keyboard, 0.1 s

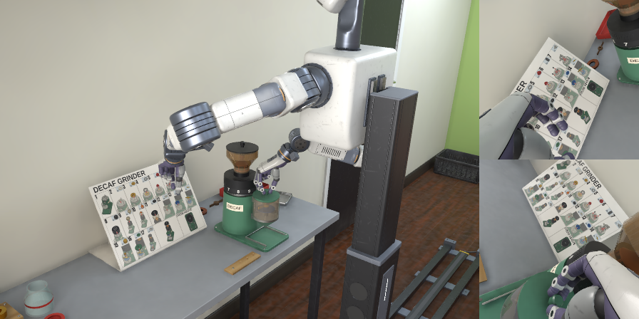R 121 755 1678, 0 100 0, -100 0 6, 9, tips 15 35 124, 24 57 125, 7 60 125, -10 42 56, -22 42 51. L -184 669 1487, 0 100 0, 27 0 -96, 29, tips 15 -24 124, 24 -69 125, 6 -69 125, -10 -40 66, -22 -39 60. Base. Camera 961, 1 36 93, 100 -3 0

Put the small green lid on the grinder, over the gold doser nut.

R> f1 x9
